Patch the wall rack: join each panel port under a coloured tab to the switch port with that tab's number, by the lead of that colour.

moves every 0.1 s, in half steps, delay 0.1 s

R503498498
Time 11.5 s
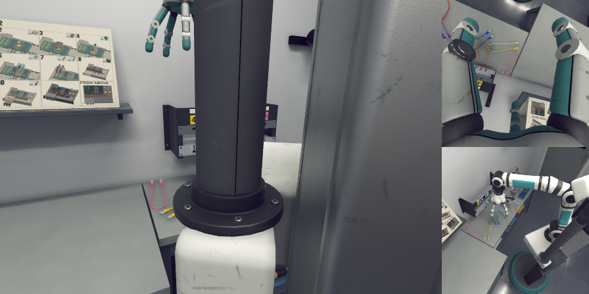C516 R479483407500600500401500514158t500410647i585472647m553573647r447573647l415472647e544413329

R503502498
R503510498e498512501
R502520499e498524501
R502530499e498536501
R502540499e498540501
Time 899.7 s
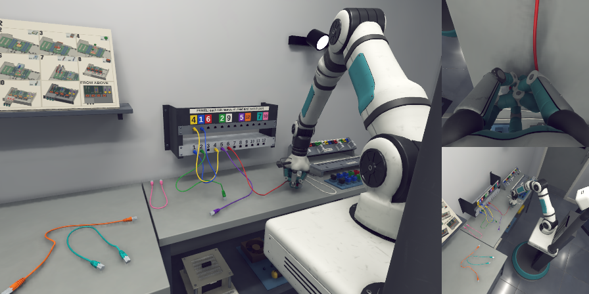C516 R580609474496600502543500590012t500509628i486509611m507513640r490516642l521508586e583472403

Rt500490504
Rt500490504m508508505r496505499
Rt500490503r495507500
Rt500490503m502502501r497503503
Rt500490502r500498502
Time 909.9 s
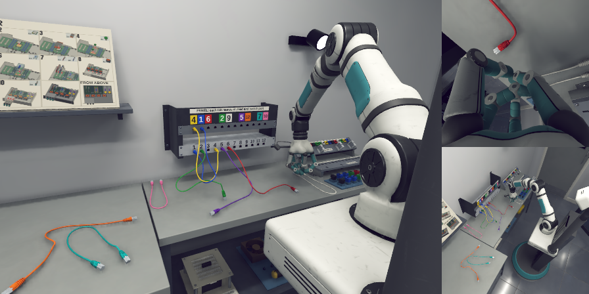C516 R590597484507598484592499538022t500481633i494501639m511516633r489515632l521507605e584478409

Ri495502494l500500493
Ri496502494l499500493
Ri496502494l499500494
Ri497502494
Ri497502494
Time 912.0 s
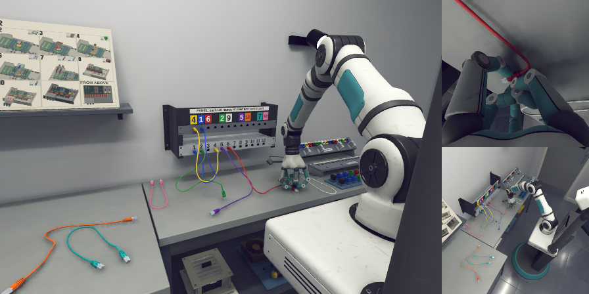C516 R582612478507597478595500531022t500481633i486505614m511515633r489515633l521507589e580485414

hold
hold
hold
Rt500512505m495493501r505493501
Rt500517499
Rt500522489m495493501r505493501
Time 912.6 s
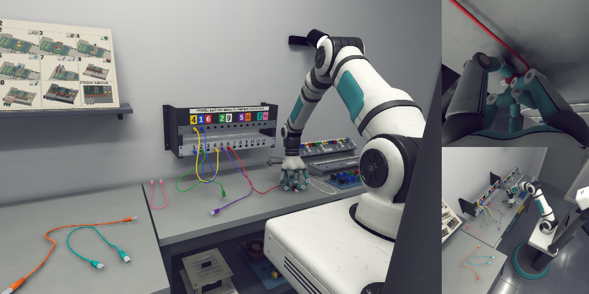C516 R582614478507597479595500531019t500483634i486505614m510514633r489514633l521507589e580485415

Rt500514497m495493500r505492499
Rt500521490m494491497r504490499
Rt500524480r502488497
Rt500525480m493489493r502486495
Rt500525480m493488492
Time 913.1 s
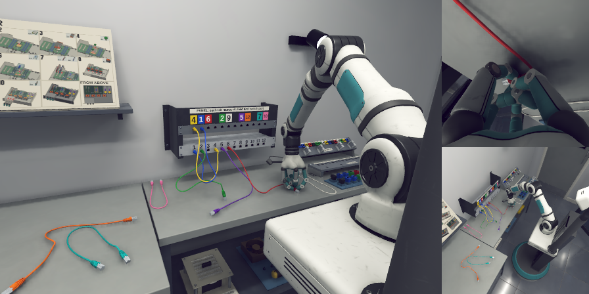C516 R581612478507597479595500531008t500494639i486505614m507511638r493516640l521507589e580485415

Rt500525480r502485493
Rt500525479
Rt500525479m494487491
hold
hold
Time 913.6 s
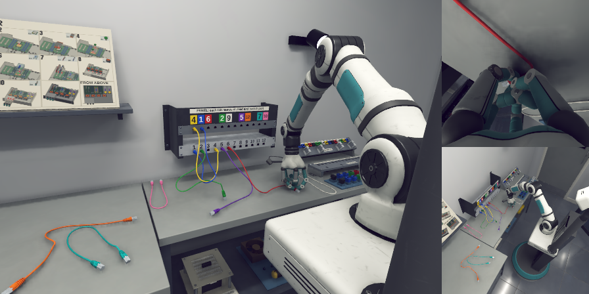C516 R581612478507597479595500531006t500498639i486505614m506512639r492517641l521507589e580485415

R505508497
R508506497t500516487m496488492r502487494
R506500498
R506492501
R504486502500502500500t500516486
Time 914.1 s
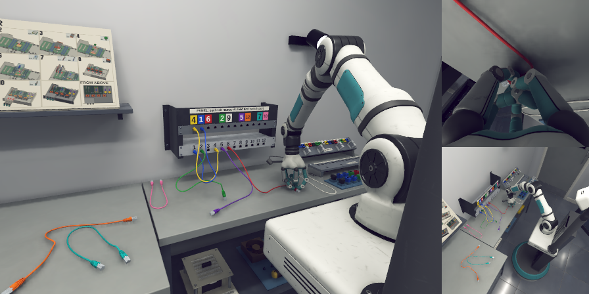C516 R581612479507597479595500531007t500499640i486505614m506513639r492517641l521507589e580485414

R499480503
R498480501
R498482504
R499488503
hold
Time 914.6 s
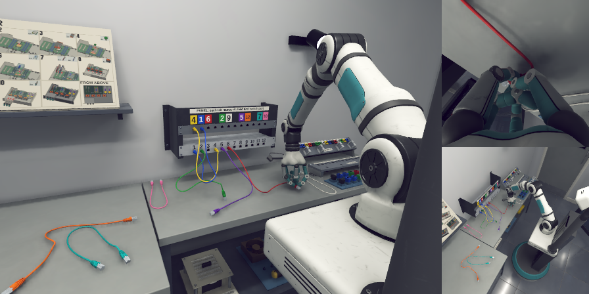C516 R582608480507597478595500530007t500499640i486505614m505513639r492517642l521507589e580483413

hold
hold
R500462493516478502500
R499428488531456503500
R499410484539448505500
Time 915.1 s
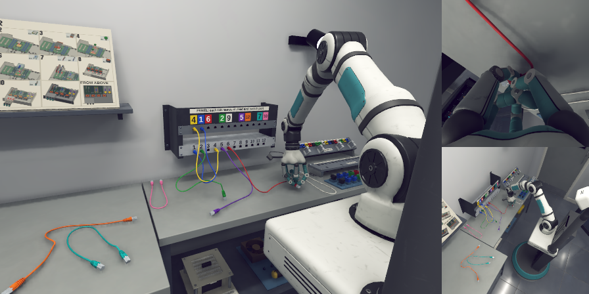C516 R582606480508598483593499536007t500498640i486505614m505513639r491517642l521507589e580480411

R496418483536448507500
R491424487529444507500
R484432487522440504500
R475444488514438500500
R469454487507438496500
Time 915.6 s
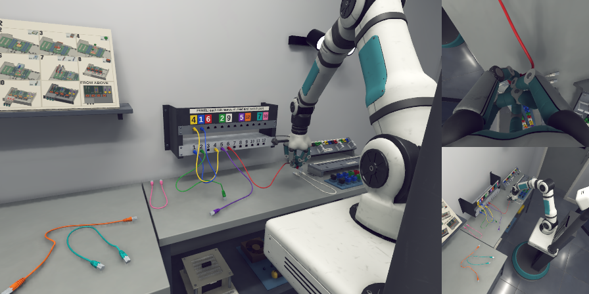C516 R579584477502599516565487575007t500499640i486505614m505513639r491517642l521507589e581460387

R465460485503436493500
R463462484503436491500
R464464486503436491500
R464464486502436489500
R465464485504436488500
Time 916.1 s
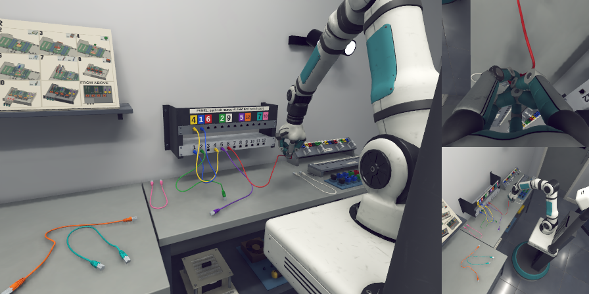C516 R570574474498598520511480597007t500499640i486505614m505513639r491517642l521507589e580455377

R465462485505436489500
R465462485505436489500
R464464486504438488500
R459464486504438488500
R453464488505436489500
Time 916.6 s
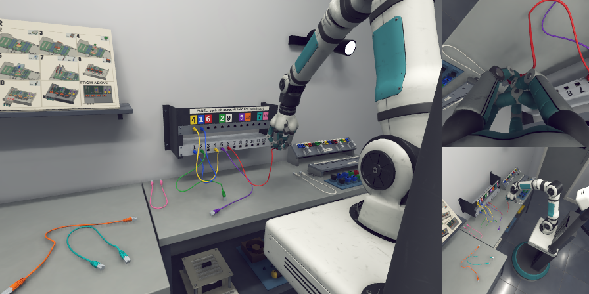C516 R560564470496597523453478585007t500498640i486505614m505513639r491517642l521507589e578452369

R444466489505436489500
R434468489505436489500
R426470490505436489500
R420470492506436491500
R420472492506438491500
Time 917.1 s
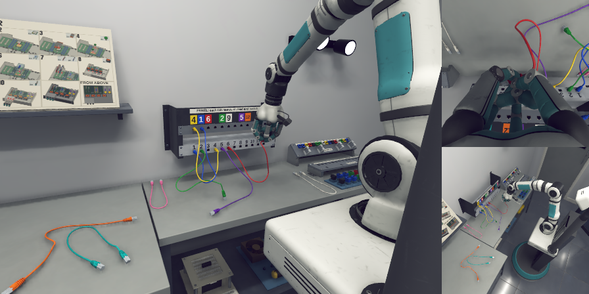C516 R543555468493597524411483543007t500499640i486505614m505513639r491517642l521507589e576451365

R420470492506438491500
R420470492505436489500
R420470492508436490500
R420470492509436492500
R427472492507442493500
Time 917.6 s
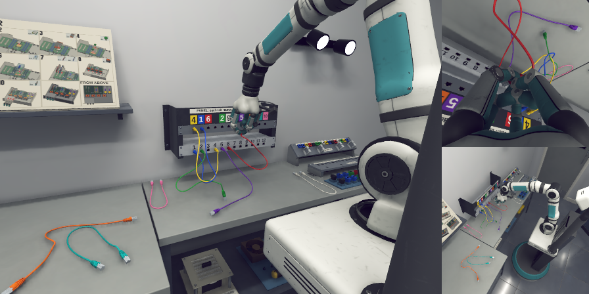C516 R521548466488596524401492485006t500499640i486505614m505513639r491517642l521507589e571452366

R455482494504464495500
R486494497502486499500
hold
hold
hold
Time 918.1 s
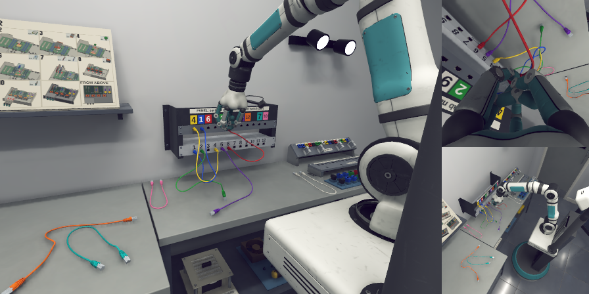C516 R510544464485596523410497457007t500498640i486505614m505513639r491517642l521507589e569453366

hold
R504498499
hold
R507496500
hold
R504498499
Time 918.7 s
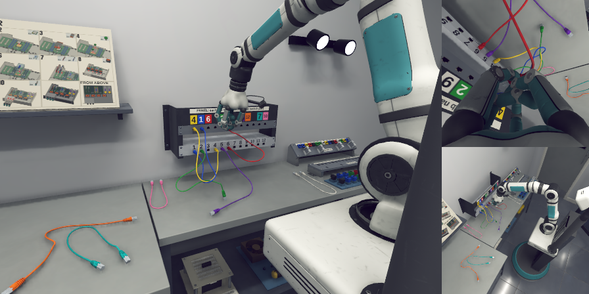C516 R510544465485596523409496458007t500499640i486505614m505513639r491517642l521507589e569453366

hold
hold
R487500516503488498500
R469504533506476494500
R459506540507470493500
